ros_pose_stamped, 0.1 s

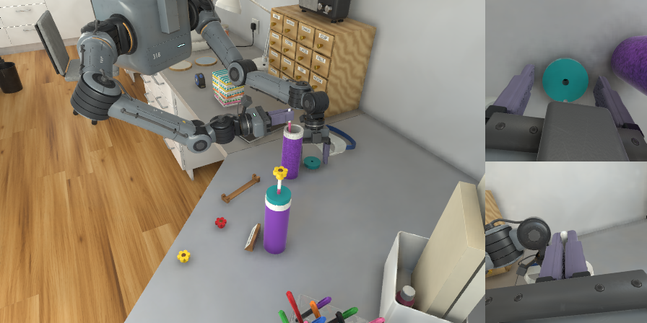R 632 -82 1068, 68 73 10, 73 -68 -1, 7. L 691 21 852, 15 -21 -97, -80 -60 0, 84. Base. Camera 996 -902 1567, -43 67 -61, 84 54 -1
right_pose: {position: {x: 0.6322, y: -0.0820, z: 1.0676}, orientation: {x: -0.617, y: -0.267, z: -0.678, w: 0.297}}
right_gripper: {position: 0.0070}
left_pose: {position: {x: 0.6912, y: 0.0211, z: 0.8525}, orientation: {x: 0.885, y: -0.446, z: 0.117, w: 0.058}}
left_gripper: {position: 0.0836}
base: {forward: 0.0000, left: 0.0000, turn_left: 0.000}

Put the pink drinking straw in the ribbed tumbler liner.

right_pose: {position: {x: 0.6325, y: -0.0823, z: 1.0676}, orientation: {x: -0.618, y: -0.267, z: -0.678, w: 0.297}}
right_gripper: {position: 0.0470}
left_pose: {position: {x: 0.6913, y: 0.0209, z: 0.8526}, orientation: {x: 0.885, y: -0.446, z: 0.117, w: 0.058}}
left_gripper: {position: 0.0436}
base: {forward: 0.0001, left: 0.0001, turn_left: 0.000}
